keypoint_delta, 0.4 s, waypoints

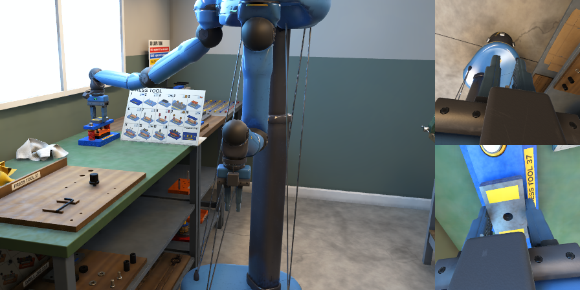R -599 409 2113, 0 100 0, 97 0 -23, 48. L 55 479 1158, 0 100 0, -99 0 12, 21. Base. Camera 1376, 0 24 97, 100 -2 0

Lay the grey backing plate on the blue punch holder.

R501501499510501499491501503 L500500500 B500500500
